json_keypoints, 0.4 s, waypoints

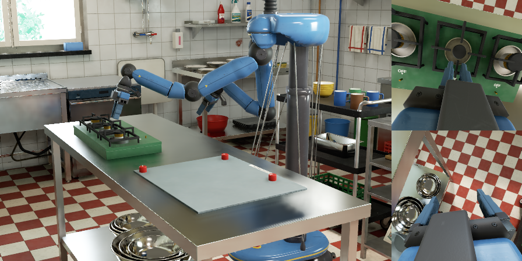R 396 -368 35, 51 -25 -82, -43 -90 0, 94. L 768 280 134, 29 18 -94, 54 -84 1, 19. Base. Camera 137 2776 650, 9 -97 -23, -100 -9 -1
{"right": {"points": [335.3, -338.6, 134.1, 421.1, -316.7, 35.0, 371.7, -419.5, 35.1]}, "left": {"points": [732.4, 257.8, 246.3, 778.0, 263.4, 133.8, 757.2, 295.9, 133.6]}, "base": [0.0, 0.0, 0.000]}

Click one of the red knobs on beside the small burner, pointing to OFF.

{"right": {"points": [335.2, -338.4, 134.3, 421.0, -316.6, 35.3, 371.6, -419.3, 35.4]}, "left": {"points": [666.6, 395.8, 255.5, 716.9, 386.5, 142.8, 689.9, 440.7, 142.5]}, "base": [0.1, -0.1, 0.000]}
